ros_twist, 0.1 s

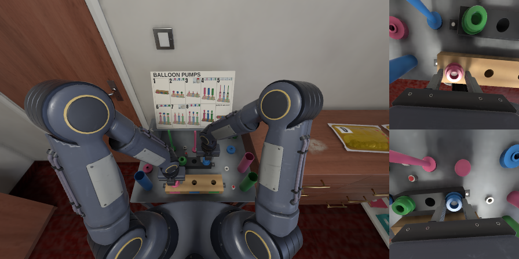R 388 -65 69, 0 0 -100, 0 -100 0, 39. L 272 95 73, 0 0 -100, 0 -100 0, 53. Base. Camera 49 0 744, 63 0 -78, 0 -100 0

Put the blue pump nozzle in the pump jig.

right_twist: {linear: {x: -0.002, y: 0.000, z: -0.003}, angular: {x: 0.00, y: 0.00, z: 0.00}}
right_gripper: {position: 0.000}
left_twist: {linear: {x: 0.000, y: 0.000, z: 0.000}, angular: {x: 0.00, y: 0.00, z: 0.00}}
left_gripper: {position: 0.053}
cmd_vel: {linear: {x: 0.000, y: 0.000}, angular: {z: 0.00}}
